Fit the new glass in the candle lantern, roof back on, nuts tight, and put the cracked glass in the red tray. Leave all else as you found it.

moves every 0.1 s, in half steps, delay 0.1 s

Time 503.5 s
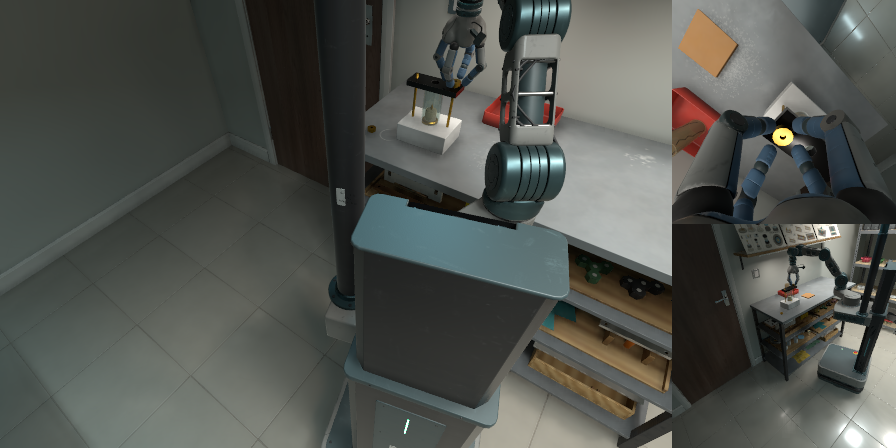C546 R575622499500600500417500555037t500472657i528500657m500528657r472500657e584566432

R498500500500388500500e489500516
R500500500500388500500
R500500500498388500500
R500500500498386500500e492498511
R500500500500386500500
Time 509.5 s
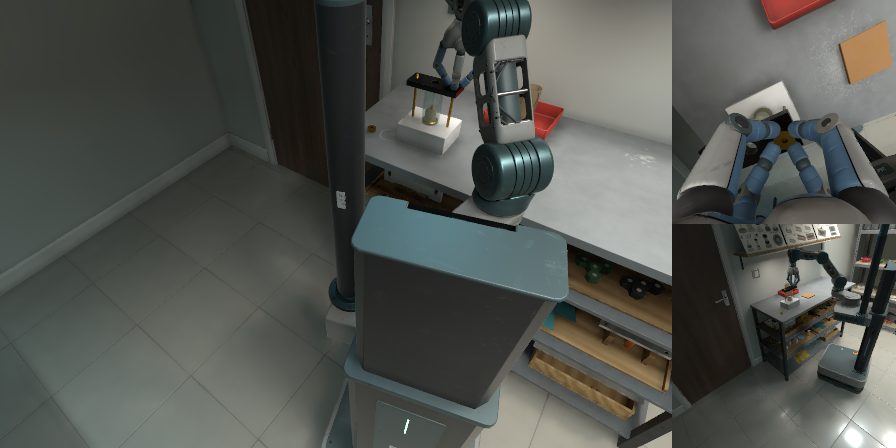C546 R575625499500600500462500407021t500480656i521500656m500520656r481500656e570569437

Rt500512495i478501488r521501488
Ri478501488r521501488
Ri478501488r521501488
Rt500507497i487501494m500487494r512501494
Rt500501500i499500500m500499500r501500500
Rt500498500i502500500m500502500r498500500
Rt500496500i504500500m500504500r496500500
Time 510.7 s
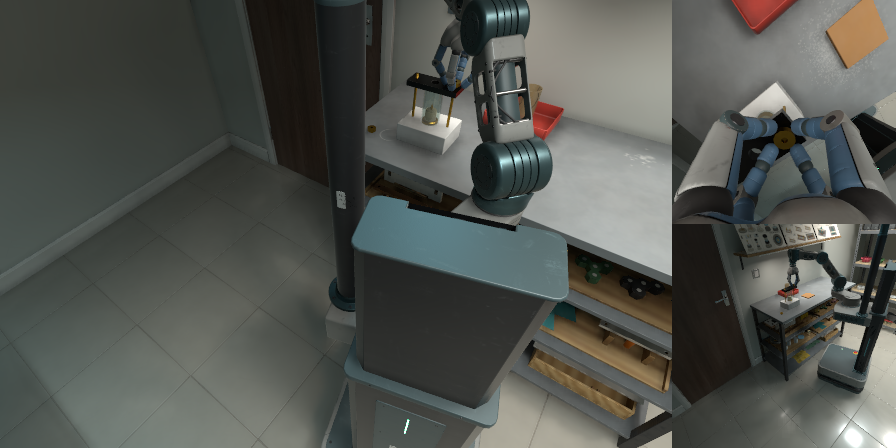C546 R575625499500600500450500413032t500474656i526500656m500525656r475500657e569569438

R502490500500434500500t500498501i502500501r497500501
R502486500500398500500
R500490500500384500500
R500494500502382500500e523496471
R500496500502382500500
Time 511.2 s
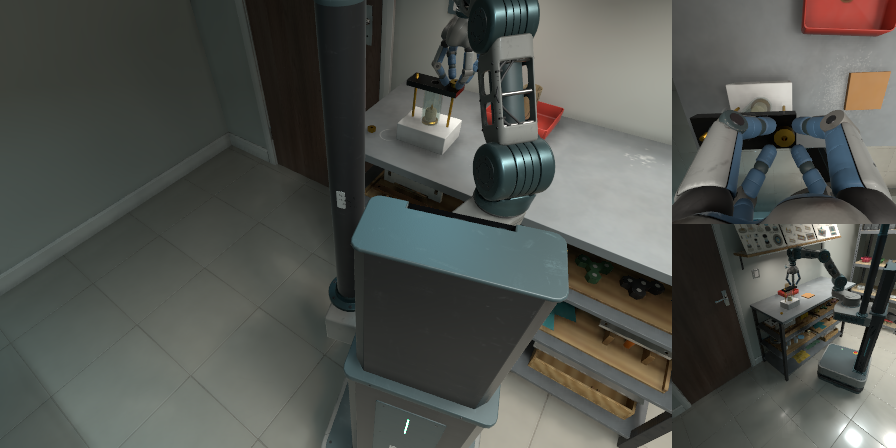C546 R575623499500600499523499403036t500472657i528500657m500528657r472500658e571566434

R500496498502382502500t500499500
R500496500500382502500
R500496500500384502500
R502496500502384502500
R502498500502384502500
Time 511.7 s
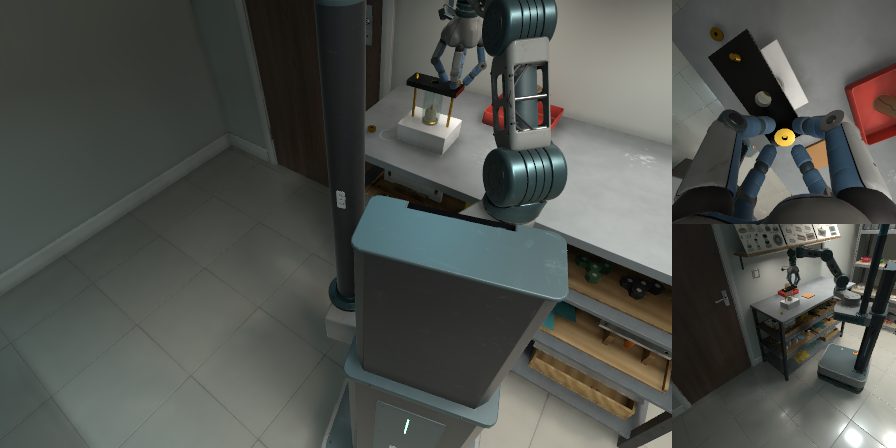C546 R575623498500600500597500474037t500471657i528500657m500528657r472500658e577566429

R502496502500382500500
R500496502500382500500e520508499
R498496502500384500500
R504498499500384500500
R502502500500384500500
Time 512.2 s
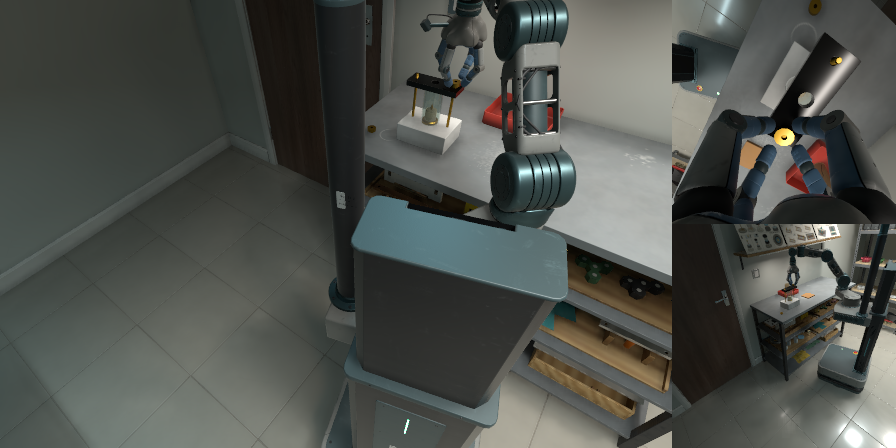C546 R575622498500600500568500573037t500471657i528500657m500528657r472500658e582568428

R496504501500382502500
R500502498500382502500
R500502498500382500500
R502502500500384500500
R502500500498384500500
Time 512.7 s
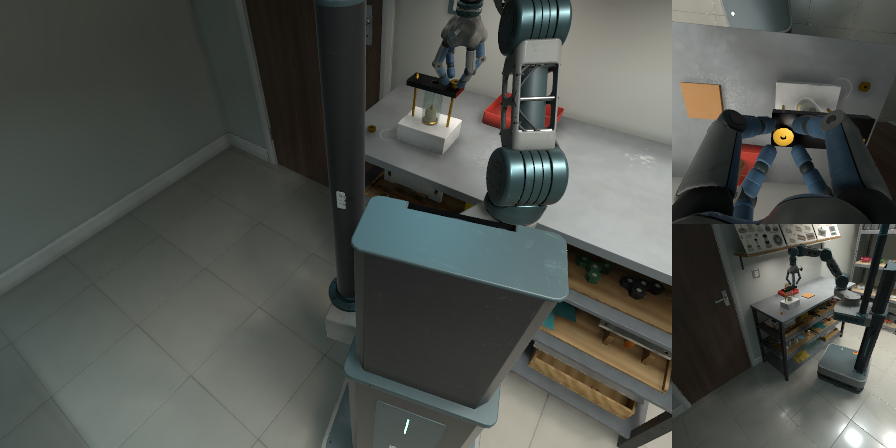C546 R575622498500600501467500595037t500471657i528500657m500528657r472500658e584567429

R498500500498382500500
R498500498500382500500
R502500498500384500500
R502500500500384500500
R500502502498382500500
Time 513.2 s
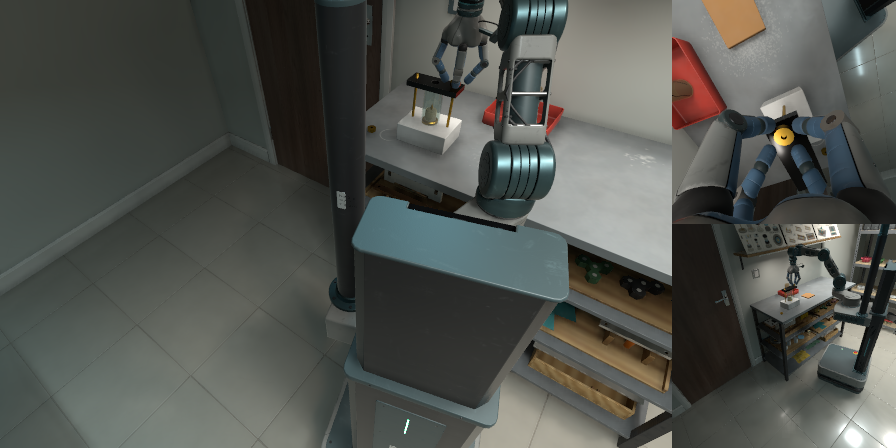C546 R575622498500600501401500516037t500471657i528500657m500528657r472500658e584566433

R500502500498382500500
R500500498500384500500e496500512
R500500500500384500500e499500504
R500498500500382500500
R500500500500382500500e500500500
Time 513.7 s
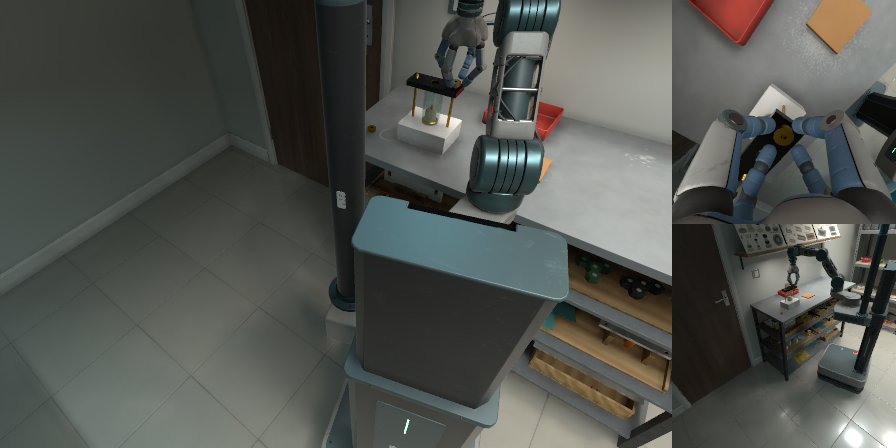C546 R575622498500600500439500421037t500471657i528500657m500528657r472500658e582566437

R500502500500382500500e507504495
R502506498500404500500
R500510500502448500500e512512500
R498512502e513514496
hold
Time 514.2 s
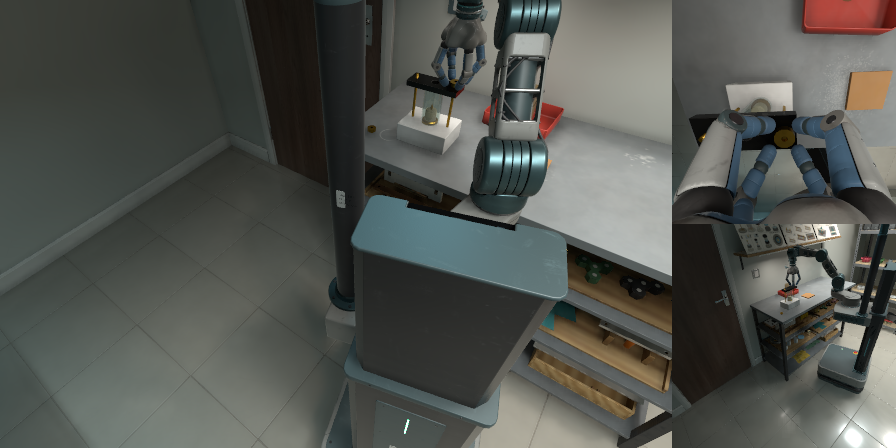C546 R575624499500600500512500401037t500471657i528500657m500528657r472500658e584567437

hold
hold
hold
Rt500504500i496500500m500496500r505500500
Rt500511500i488500500m500489500r512500500
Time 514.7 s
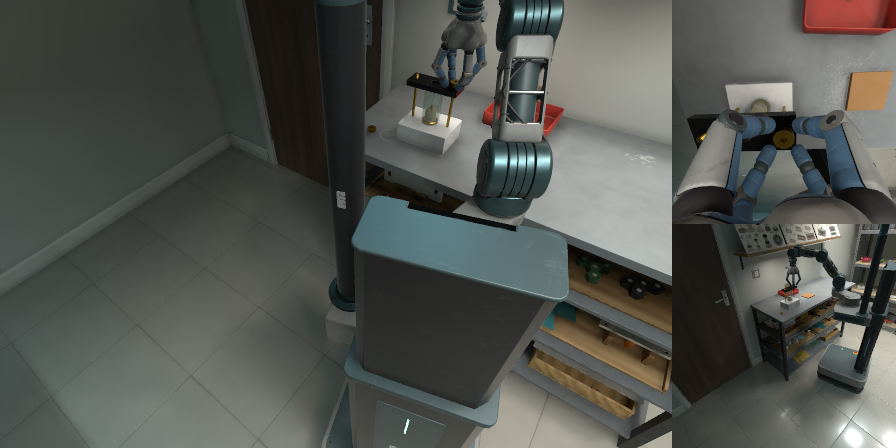C546 R575624498500600500511500401037t500471657i528500657m500528657r472500658e584568437

Rt500511500r511500500
Rt500502499i496500498m500496498r505500498
Rt500508495i486500492m500486493r515500492
R500502500t500516490i474500484m500475485r526500484
R500500500500506500500t500520489i469500481m500470482r531500481
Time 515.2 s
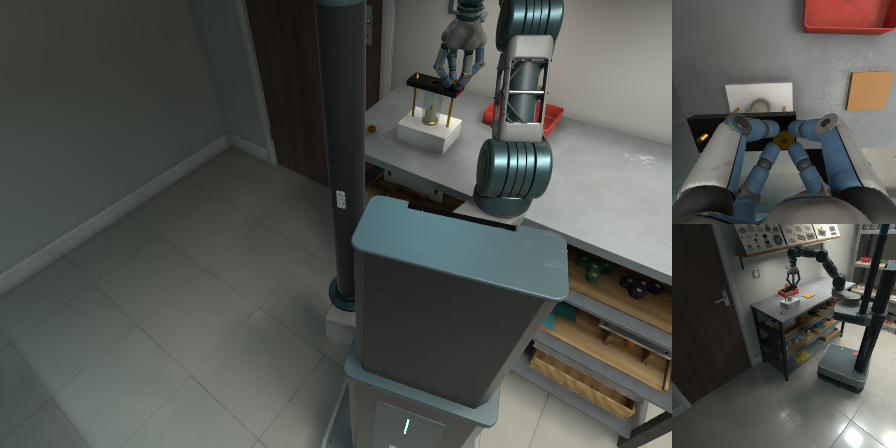C546 R575625498500600500511500401022t500479656i521500657m500520657r480500657e584568437

R500498500500544500500r530500481
R500498500500588500500
R500498500500612500500
R500498500500618500500
R500498500500618500500
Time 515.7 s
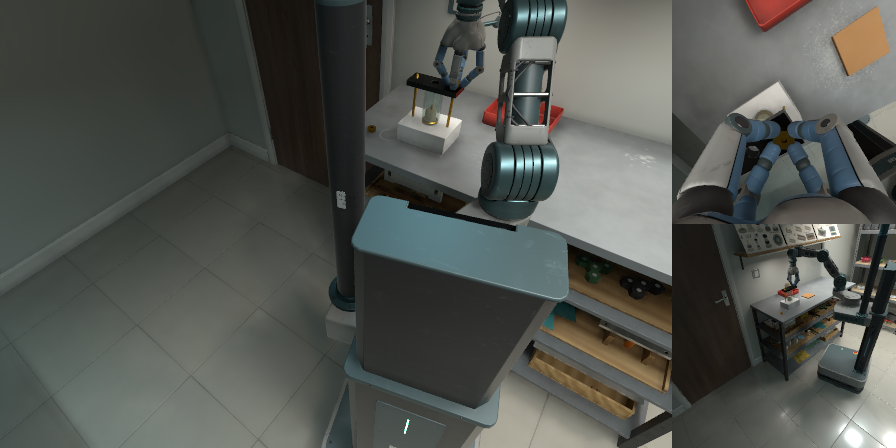C546 R575625498500600500450500413021t500480656i520500656m500519656r480500657e585568435

R500498500500618498500
R500498500500618498500
R500498500500618500500
R500498500500618500500
R500498500500618500500
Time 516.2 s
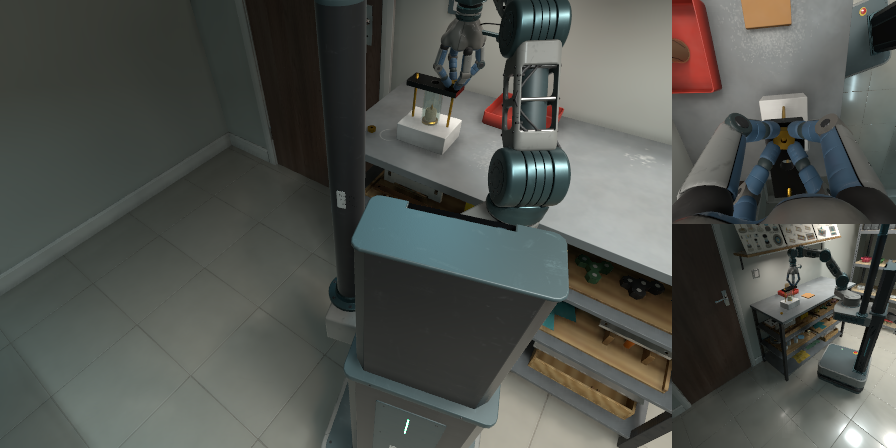C546 R575625499500600500400500504021t500480656i520500656m500519656r481500657e584568430

R500498500500616498500
R500498500500616498500
R502498500500618500500e489510492
R500498500500618500500
R500498500500618500500
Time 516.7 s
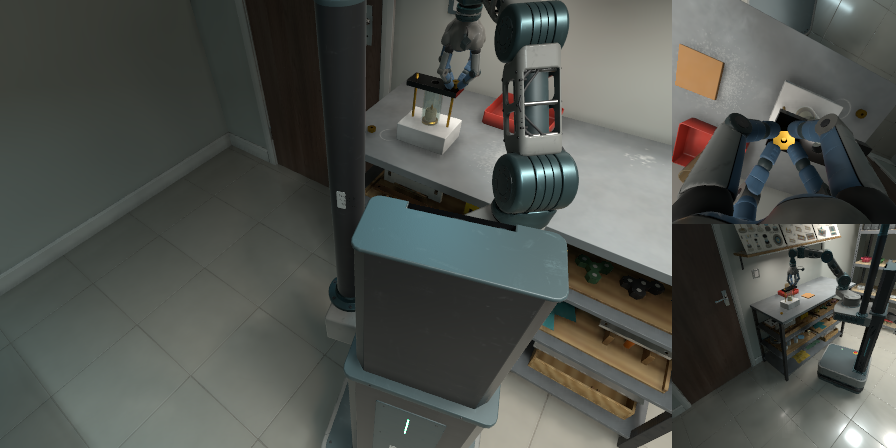C546 R575625499500600500456500590021t500480656i520500656m500519656r481500657e582569428

R500500500500616500500
R500498500500616500500
R500498500500618500500
R500500500500618498500
R500500498500618498500
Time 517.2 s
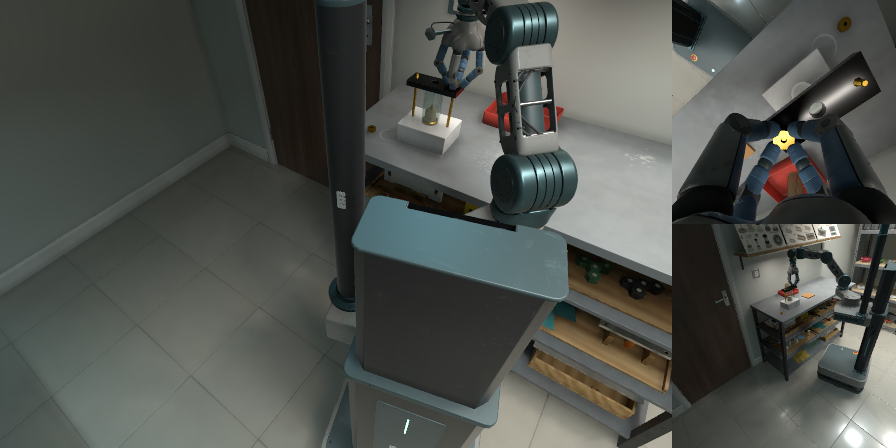C546 R575625499499600500559501581021t500480656i520500656m500519656r481500657e578570429

R500498500500618498500
R500498500500618500500
R500500500500616500500
R500500500500616500500
R500498500498618498500
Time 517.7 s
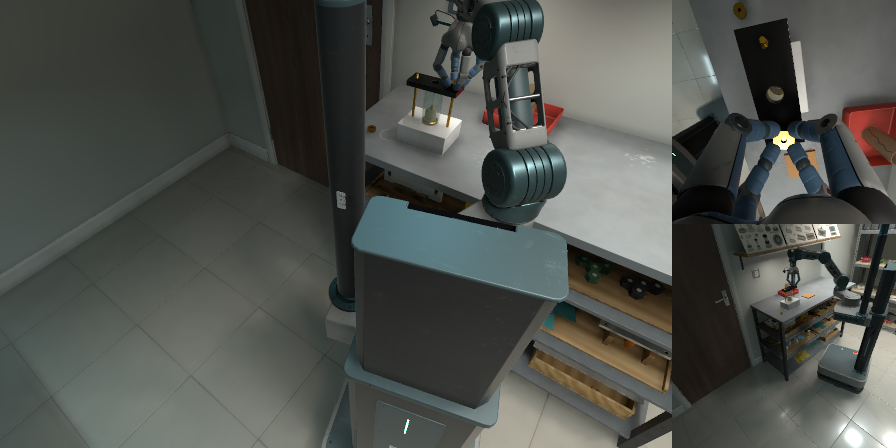C546 R575625498499600500599501487020t500480656i520500656m500519656r480500657e574569433

R500498500498618498500t500517491i471499482m500472482r530499481
R500500500500618498500e493498507
R500500500500616500500e502498498
R500498500500616500500e500500498
R500498500500618500500e500498498
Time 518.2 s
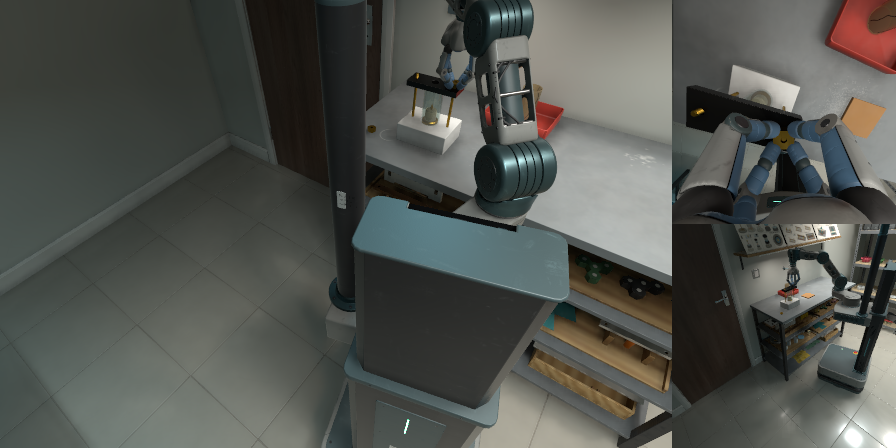C546 R575625498500600500535500406020t500480656i520500656m500519656r481500657e570569437

R500498500500618500500e497500504
R500500500500612500500e495498507
R500498500500576500500
hold
hold
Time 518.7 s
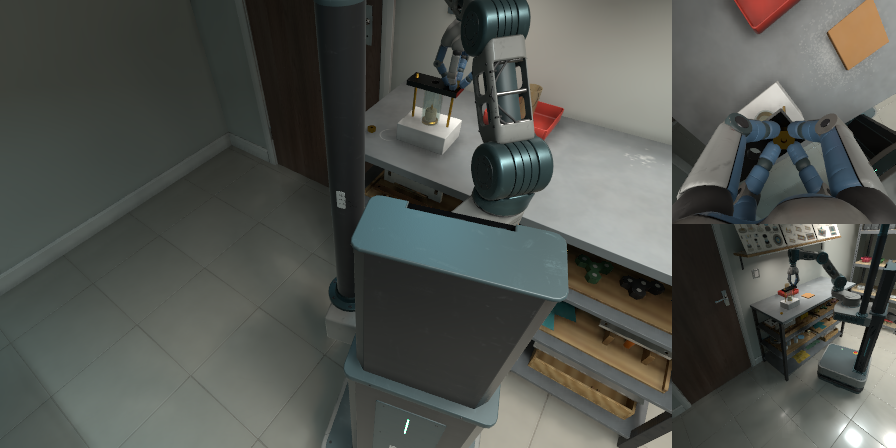C546 R575625498500600500450500413021t500480656i520500656m500519656r481500657e570569438

Ri471499482r530499481
R500498500500500498500i471499482r530499481
Ri471499482r530499481
R500498500500500500500i471499481r530499481
Rt500510496i483499491m500483491r517499491
Rt500501499i498500499m500498499r502500499
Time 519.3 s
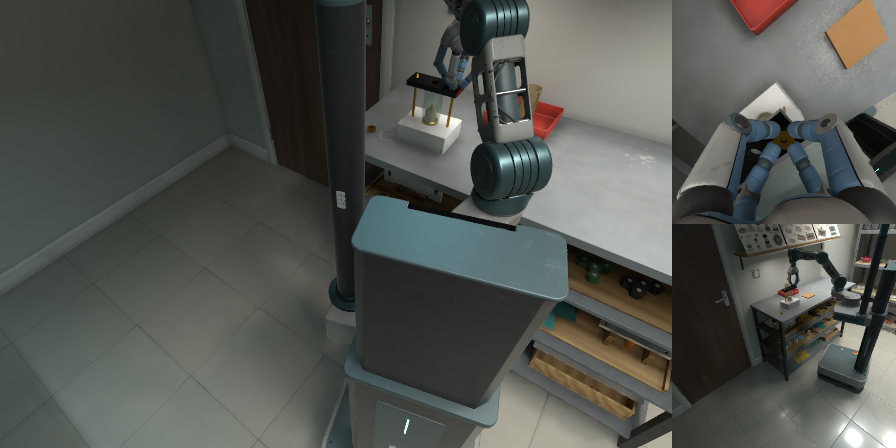C546 R575625498500600500450500413021t500480656i520500656m500519656r481500657e569569438

Rt500498500i502500500m500502500r498500500
Rt500496500i504500500m500504500r496500500
Rt500494500i506500500m500507500r492500500
Rt500493501i507500500m500508500r492500500
Rt500496501m500506500r494500500
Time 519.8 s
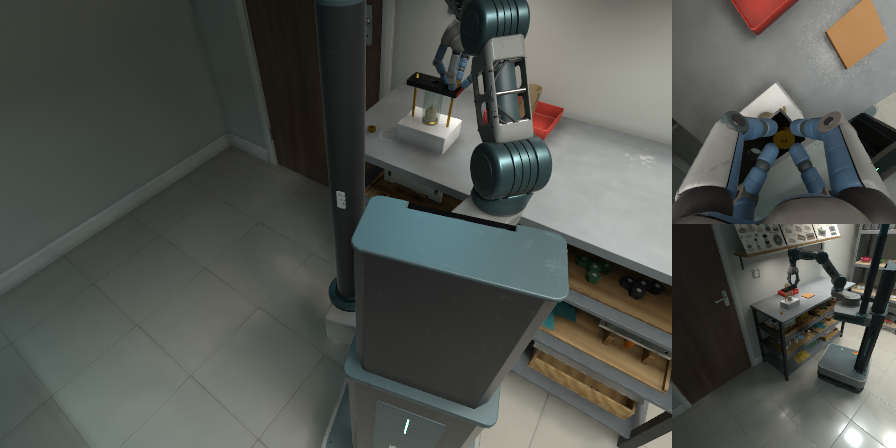C546 R575625498500600500450500413032t500474656i525500657m500525657r475500657e569569438

Rt500498501
R500492500500480500500m500501500
R500474500500440500500
R498462500500416500500
R492462501500422500500
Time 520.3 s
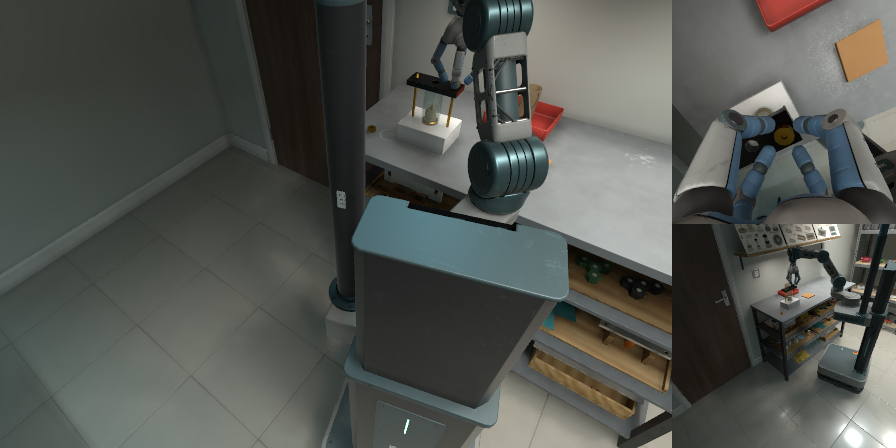C546 R575622499500600500476500403040t500471657i530500657m500529657r470500657e569566436

R487466506500434500500e488468474
R480470511500436500500e480472476
R450480520502422500500e463484494
R413490534502406500500e447496515
R395498545500396500500e440504530
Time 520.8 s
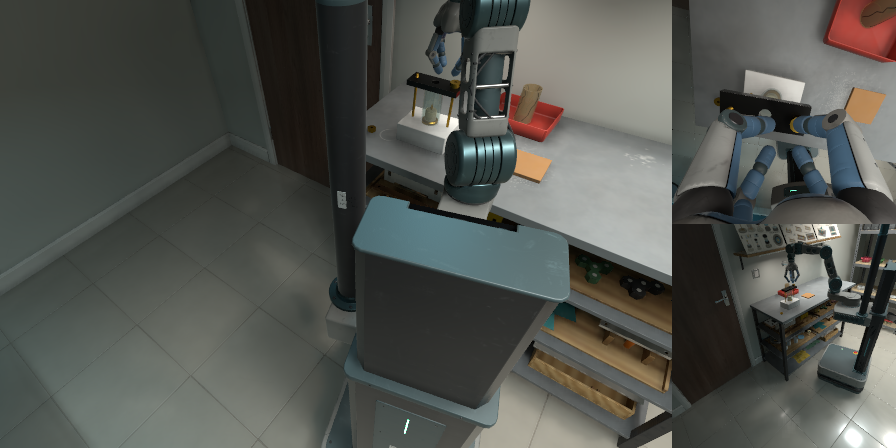C546 R567615502500600500544500410039t500471657i530500657m500529657r470500657e564558431

R395498545500396500500e447510540
R397496544502396500500e456520545
R400500542502396500500
R406516539500396500500
R417534535500396502500
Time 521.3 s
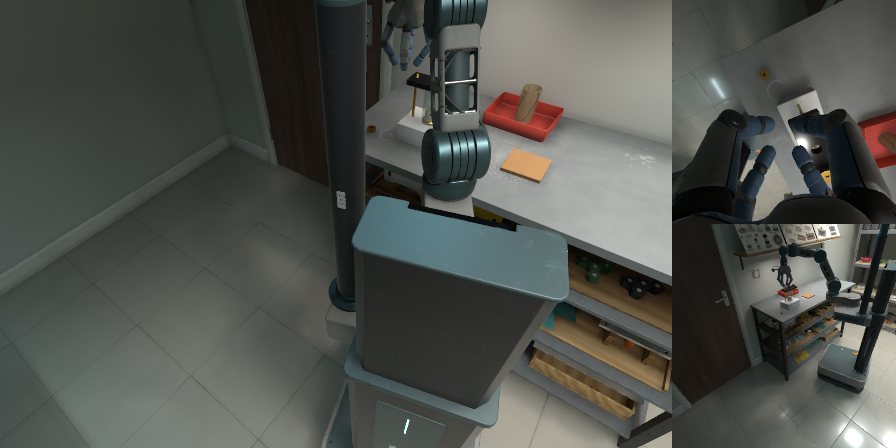C546 R539615513501600500599499484039t500471657i530500657m500529657r470500657e551562441

R437556526502396502500
R452574518502396502500e480512513
R467592513500396502500e486510510
R476604510500394500500e494512511
R482610509502396500500e502518514
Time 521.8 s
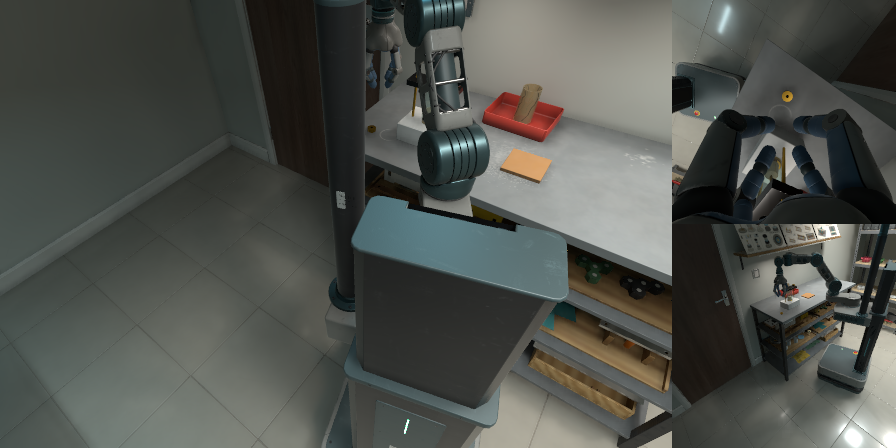C546 R525633518500600499570501572039t500471657i530500657m500529657r470500657e543567449

R485610508502396500500
R483610507502396500500
R483604507502402502500
R489566502500438502500
R498524500500476500500
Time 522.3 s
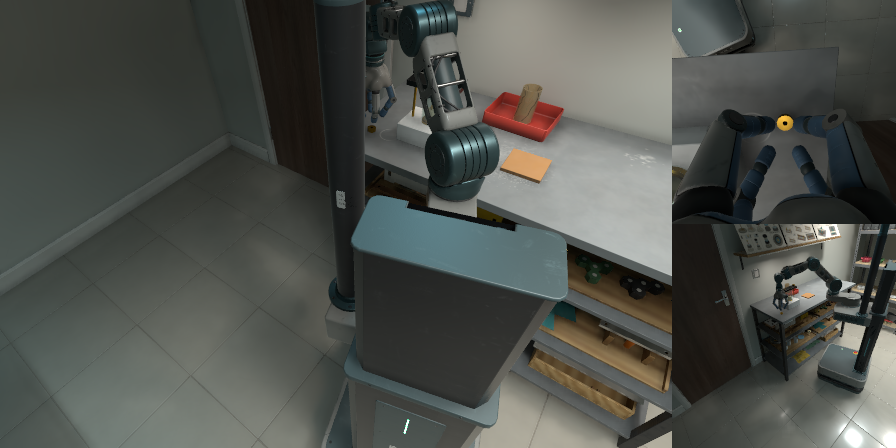C546 R520661520500600499486501599039t500471657i530500657m500529657r470500657e542575454

hold
hold
hold
R502524500
R502546500
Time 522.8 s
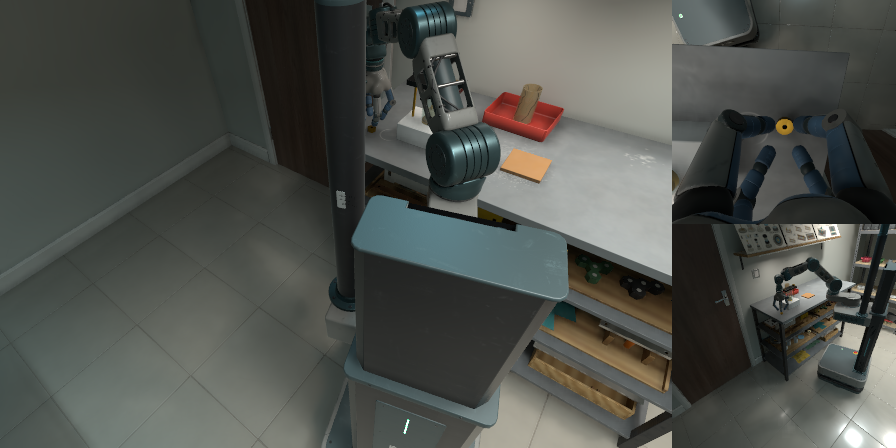C546 R520663520500600500482500598039t500471657i530500657m500529657r470500657e542576455

R500548502
R500534502
R500518500
hold
hold
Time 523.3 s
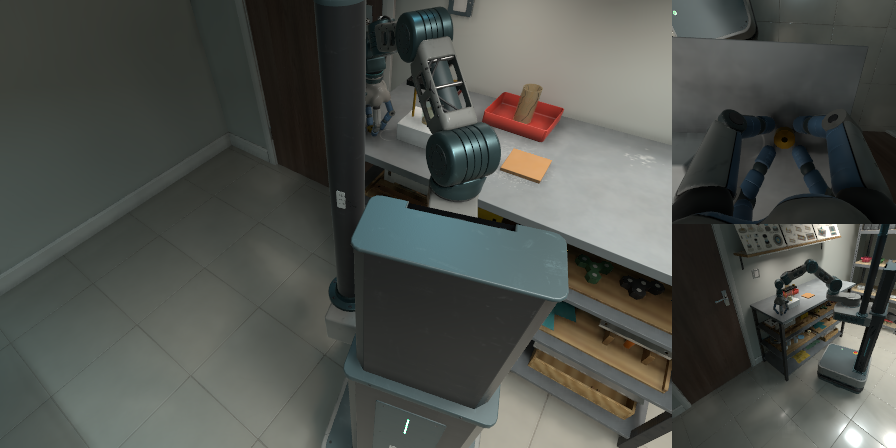C546 R520672521500600500482500598039t500471657i530500657m500529657r470500657e541579458

hold
Rt500511500i489500500m500490500r511500500
Rm500490500
Rt500511500i489500500m500490500r511500500
Rt500499500i495500500m500496501r505500500
Rt500503498i496500498m500496498r504500498
Rt500510495i486500493m500487493r513500493
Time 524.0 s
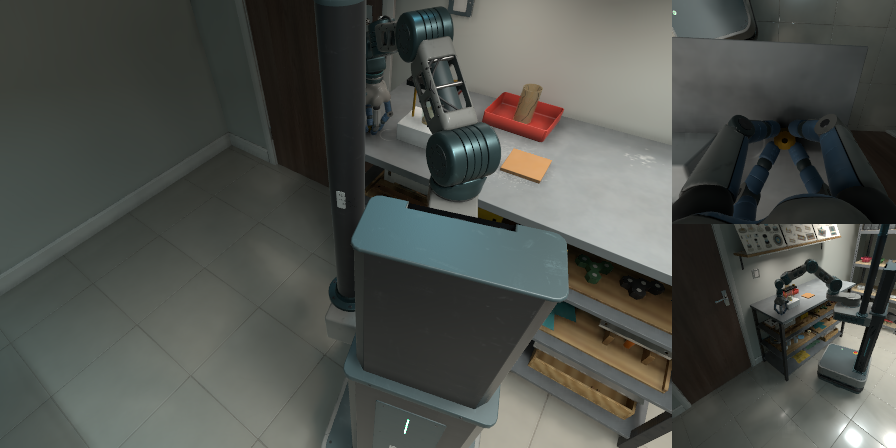C546 R520672521500600500482500598024t500479658i522500658m500522658r479500658e541579458

Rt500516492i478500488m500479488r521500488
Rt500516492i476500487m500477487r523500487
R500488500500478500500i477500487
R502470498500436500500
R506442499500406500500
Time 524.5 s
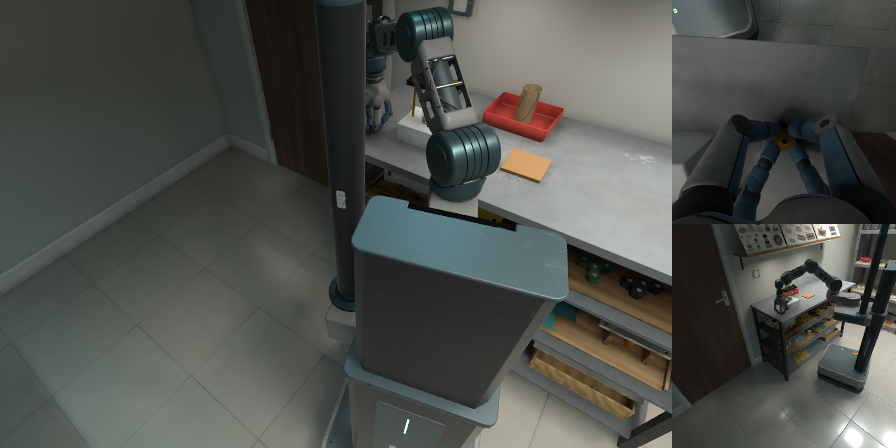C546 R520671521500600500476500597021t500481657i520500657m500521657r480500657e541579457

R514412498500396500500
R517394497500394500500
R519386497500394500500
R521384497498394500500
R521382497498394500500
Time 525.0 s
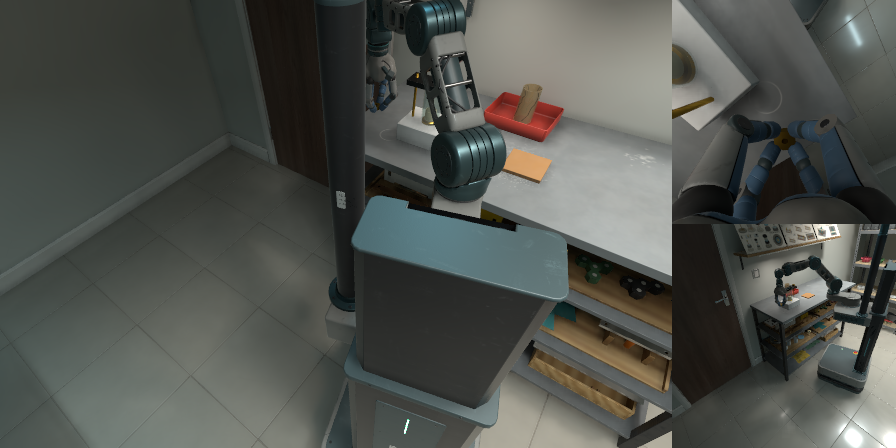C546 R524649520500600501408500540021t500481657i520500657m500521657r480500657e546573452

R519398497500408500500e514498498
R517426497500430500500e510500502
R514448498498448500500e488486500
R510456500498454500500e459472491
R511454496500452500500e457476489
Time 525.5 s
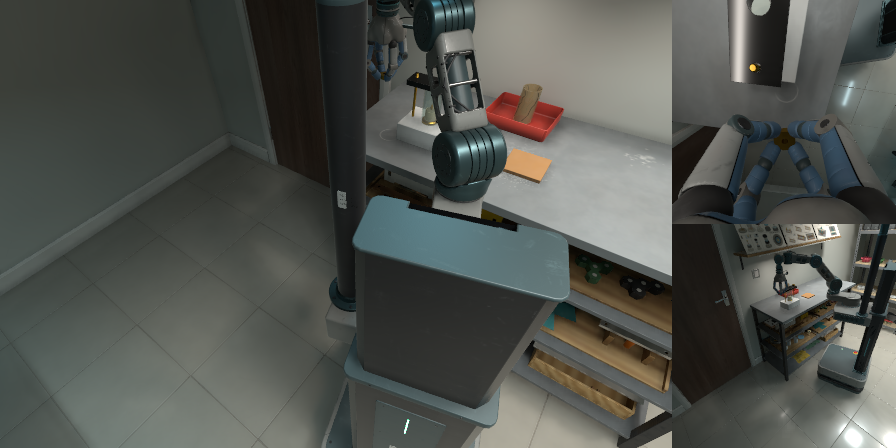C546 R529625519500600500405500468021t500481657i520500657m500521657r480500657e548570450

R534452492500432500500e493490491
R566454491500410500500e532494493
R595472488500398500500
R598492484500396500500
R571514488500406500500
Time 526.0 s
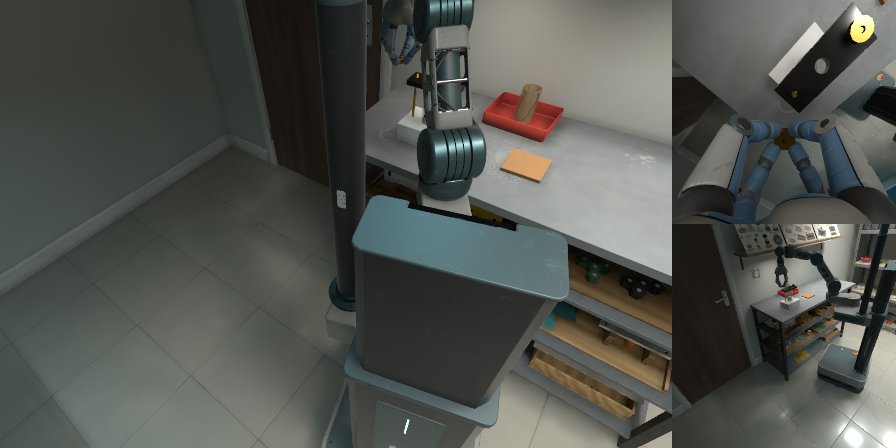C546 R541615517500600500448500415021t500481657i520500657m500521657r480500657e549566447

R539528494500418498500
R514534498500430498500e521496493
R505522497500458500500e509496497
hold
R498502498
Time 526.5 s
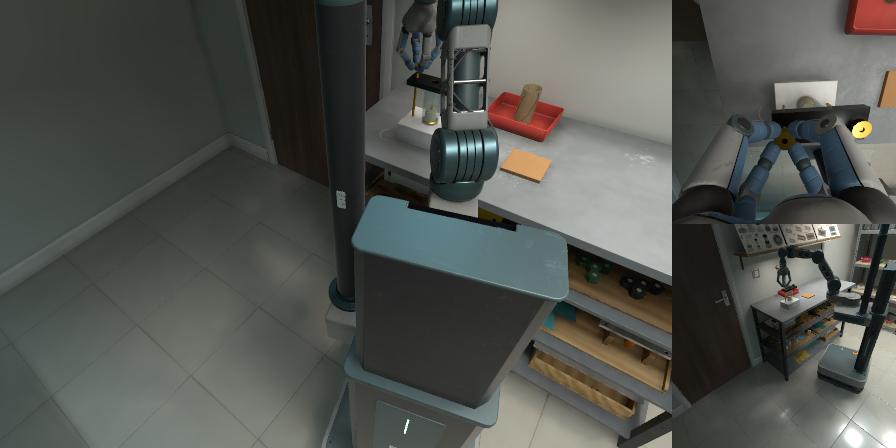C546 R552620516500600500513500401021t500481657i520500657m500521657r480500657e557565445

hold
hold
hold
R502504500
R502508500e515508505
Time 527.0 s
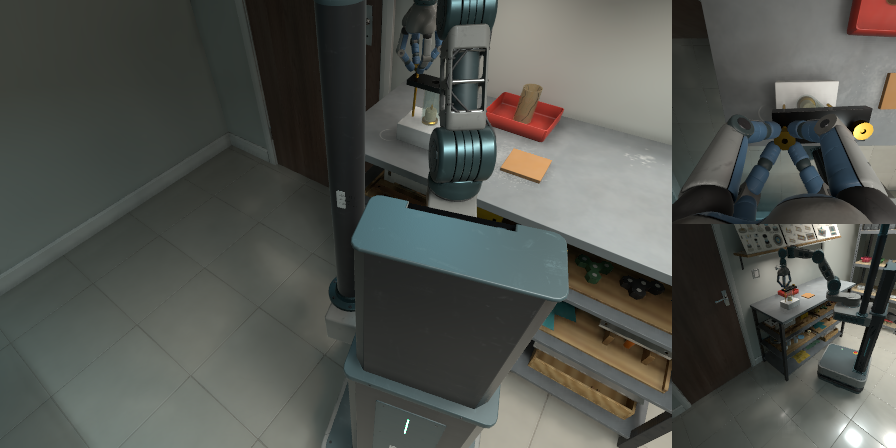C546 R552620516500600500513500401021t500481657i520500657m500521657r480500657e557564445

R502510500e521510508
R502510500e517508505
R498512500e515508505
R498512498e517510507
R502508498e512506504
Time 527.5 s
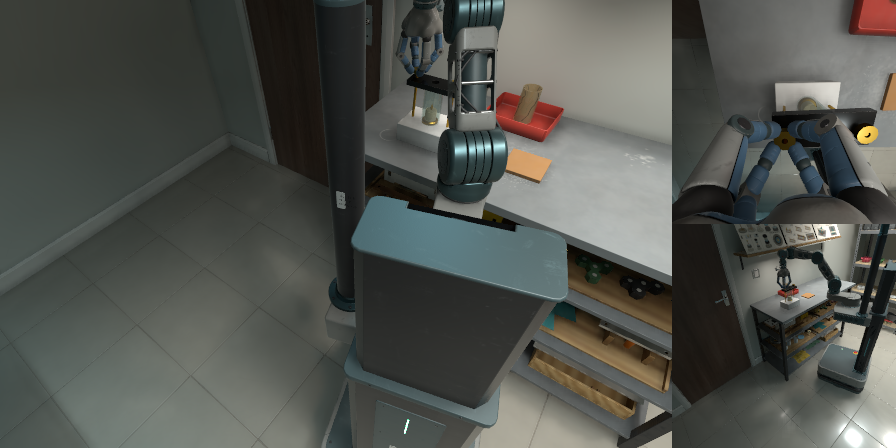C546 R551623516500600500513500401021t500481657i520500657m500521657r480500657e561567446

Re504500499
Rt500514493
hold
hold
R500506500
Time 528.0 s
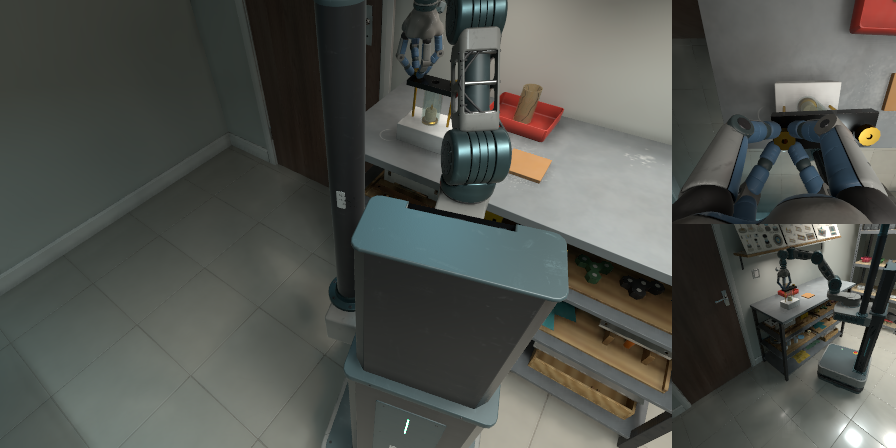C546 R552623516500600500513500401021t500481657i520500657m500521657r480500657e563567447

R500508500500508500500
R502506500500546500500
R502504500500590500500
R502504500500612500500
R502504500500616500500
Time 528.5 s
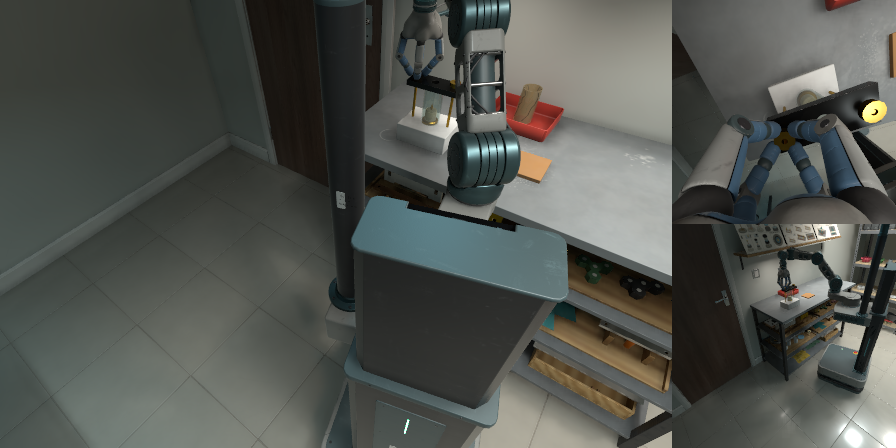C546 R552624516500600500471501404021t500481657i520500657m500521657r480500657e564569447

R502504500498616502500
R502502500498614502500e487496494
R502502500498614500500
R502502500500616500500e483510503
R502504500500618500500
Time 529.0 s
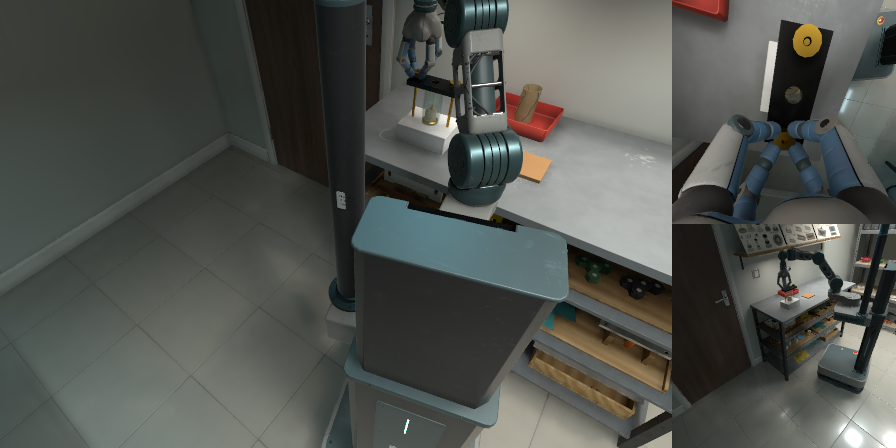C546 R552624516500600500403500476021t500481657i520500657m500521657r480500657e562568445

R502504500500616500500
R502504500500618500500
R502504500500618498500
R500504500498618498500
R500504500498618498500t500513494i477500487m501477487
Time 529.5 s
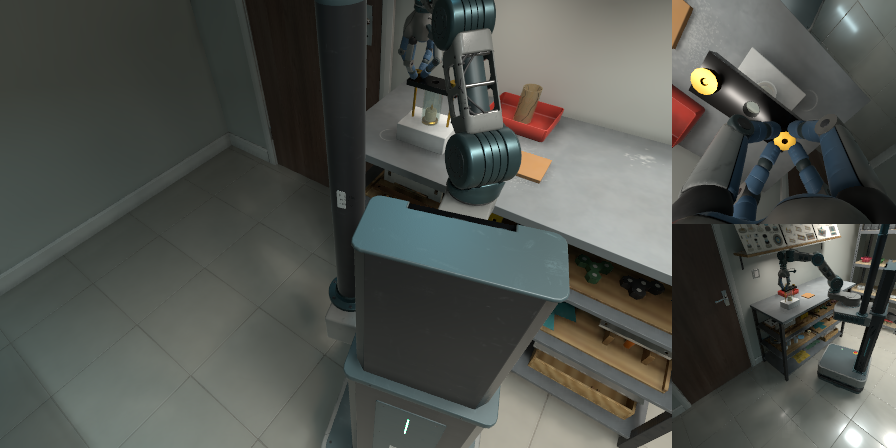C546 R552624516499600500432499573021t500481657i520500657m500521657r481500657e557569447

R502504500500616500500
R502504500500616498500
R502504500498618498500
R500504500498618498500
R502504500500618500500
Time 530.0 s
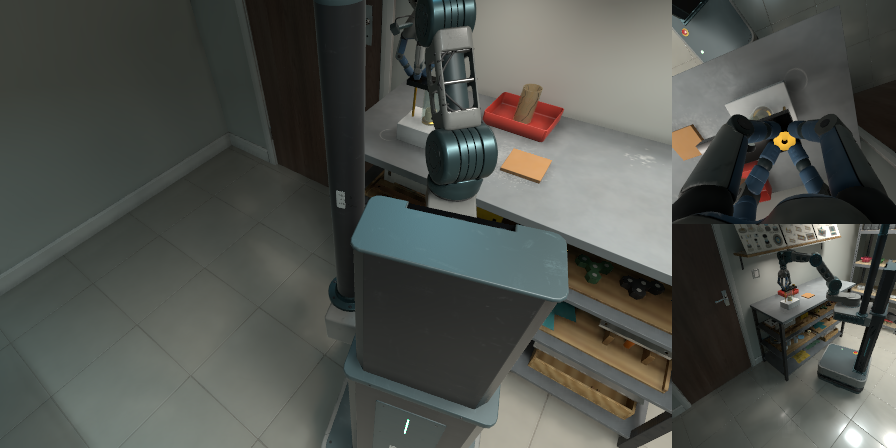C546 R552624515500600500531500595021t500481657i520500657m500521657r481500657e549568450

R502504500500618500500
R502504500500618498500
R502504500498616498500
R502504500498616500500
R502504500500618500500
